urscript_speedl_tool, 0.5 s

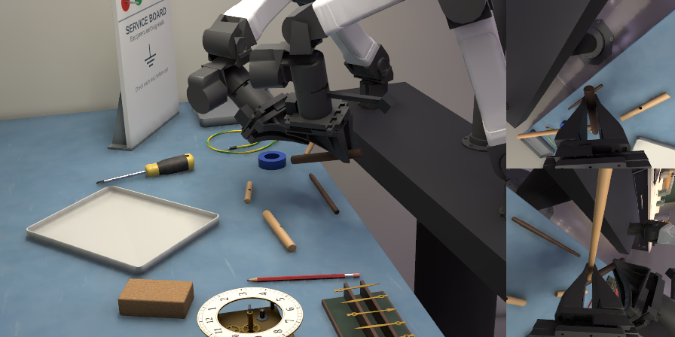R 81 549 1440, 62 65 -43, 43 -75 -51, 9. L 140 549 1352, 16 95 27, -42 31 -85, 15. Camera 672, -2 39 92, 100 4 0

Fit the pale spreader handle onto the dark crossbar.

speedl(in_tool([0.004, 0.001, 0.000, 0.00, 0.01, 0.01]), a=5) # right
rq_move(243) # right
speedl(in_tool([0.002, 0.011, -0.002, -0.04, 0.00, -0.01]), a=5) # left
rq_move(68) # left
